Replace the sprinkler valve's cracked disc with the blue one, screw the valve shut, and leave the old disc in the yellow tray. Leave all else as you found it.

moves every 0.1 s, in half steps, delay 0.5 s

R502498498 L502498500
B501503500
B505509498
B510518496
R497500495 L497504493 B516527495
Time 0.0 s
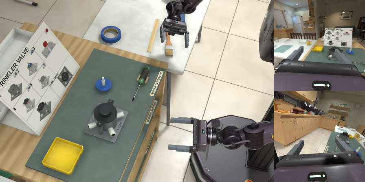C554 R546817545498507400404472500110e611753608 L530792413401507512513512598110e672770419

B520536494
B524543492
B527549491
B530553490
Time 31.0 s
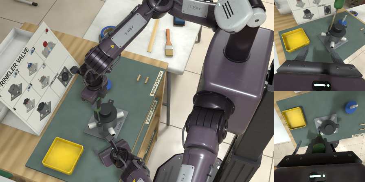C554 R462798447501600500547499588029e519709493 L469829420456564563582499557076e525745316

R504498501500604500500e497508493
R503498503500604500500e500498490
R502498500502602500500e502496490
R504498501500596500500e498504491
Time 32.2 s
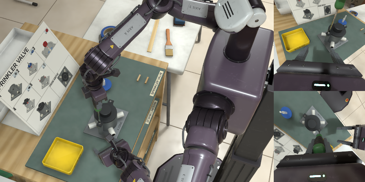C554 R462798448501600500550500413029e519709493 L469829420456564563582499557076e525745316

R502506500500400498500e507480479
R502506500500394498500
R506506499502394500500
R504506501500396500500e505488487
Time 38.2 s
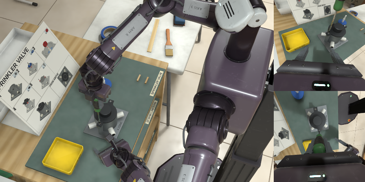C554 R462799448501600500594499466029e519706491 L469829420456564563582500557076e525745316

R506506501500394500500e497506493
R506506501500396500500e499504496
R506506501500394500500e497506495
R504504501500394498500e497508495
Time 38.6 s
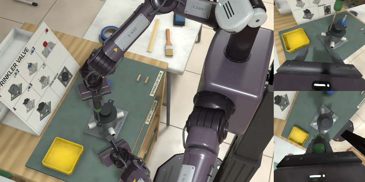C554 R462799448500600500590500543029e521703490 L469829420456564563582499557076e525745316

R504506501500394498500e497510495
R505506505498394500500
R505506505498394500500e499502496
R506506501500394500500e495510493
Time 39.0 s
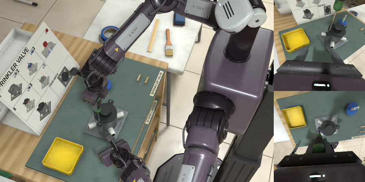C554 R462799448500600500534500594029e521702490 L469829420456564563582499557076e525745316

R506506499502394500500e496510491
R502506500500394498500e495512493
R504506501500396498500e497510495
R506506501500396500500e499504494
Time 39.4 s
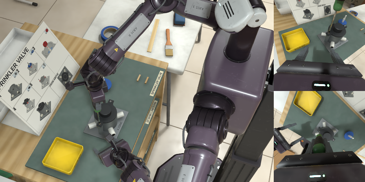C554 R462799448500600501467500594029e521702490 L469829420456564563582499557076e526745316

R506506501500394500500e499502494
R504506501500400498500
R504506501500438498500
R506506501500476500500
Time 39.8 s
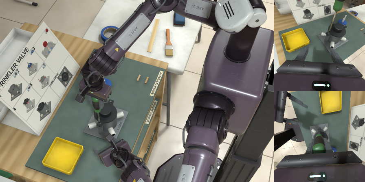C554 R462799448500600500406500534029e521702490 L469829420456564563582500557076e525745316

hold
hold
R503496503
R506488501500506500500
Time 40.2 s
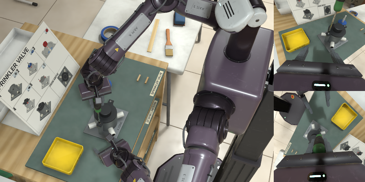C554 R462799448500600500409500459029e521701489 L469828420456564563582500557076e526745316

R506488501500544500500
R504494501500582500500
R503498503500600500500
R502498502500602500500
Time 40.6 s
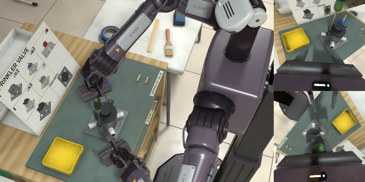C554 R462799448500600500413500451029e522700489 L469829420456564563582499557076e526745316

R502498502500602500500
R503498503500604500500
R504498499502604500500e496518499
R504498499502602500500
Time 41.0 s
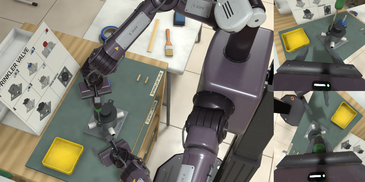C554 R462798448500600500402500481029e521702490 L469829420456564563582499557076e525745316

R506498501500602502500e497506495
R505500503500602502500e500498498
R503498505500604500500e500498492
R504498501500604500500e498502489
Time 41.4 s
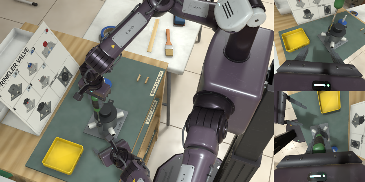C554 R462798448501600500412500547029e519708493 L469829420456564563582499557076e525745316

R502498500500602500500e500502492
R504498501500602500500e499504494
R502498500502604500500e500504492
R504498501502604500500e499504494
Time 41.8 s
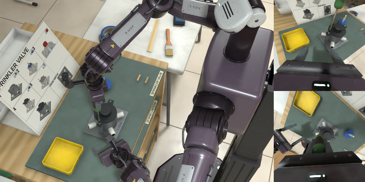C554 R462798448500600500480500598029e519709494 L469829420456564563582499557076e525745316

R503498503500604500500e499502494
R503498503500604500500e499506496
R503498503500602500500e499504496
R503498503500602500500e499502494
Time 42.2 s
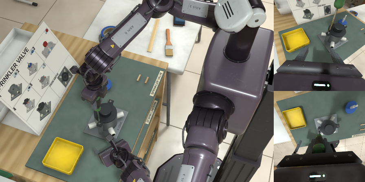C554 R462798448501600500547500588029e519709493 L469829420456564563582499557076e525745316

R504498499502604500500e502500492
R504498499502604500500e502500492
R503498503500604500500e499502496
R502500502500596500500
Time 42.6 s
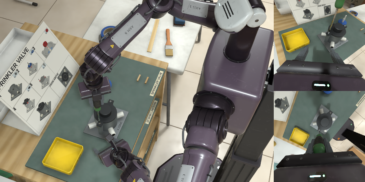C554 R462797448501600500598499519029e519709493 L469829420456564563582499557076e525745316

R503508503500560500500
R504514501500514500500
R506510501500458502500
R508506502500416502500
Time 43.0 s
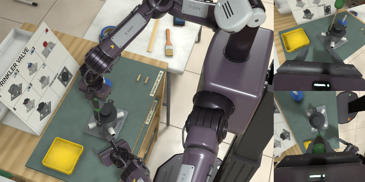C554 R462798447500600501583500445029e519709493 L469829420456564563582499557076e525745316

R506506501500398500500
R502504500500396498500
R502504500500394498500
R506504501500394500500e509474479
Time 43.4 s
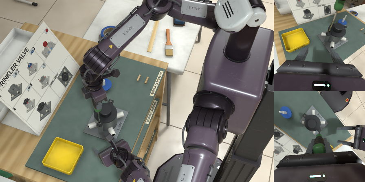C554 R462799448501600500551500414029e518711493 L469829420456564563582499557076e526745316

R508504502500394502500
R506506501500394500500e502498492
R506506501500394500500e495510493
R502506500500394498500e499506494
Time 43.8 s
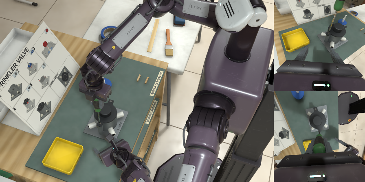C554 R462799448500600500594500466029e519707492 L469829420456564563582500557076e526745316

R506506501500394500500e497504493
R506504501500394500500e497508497
R506504501500394500500e497508497
R505504505498394500500
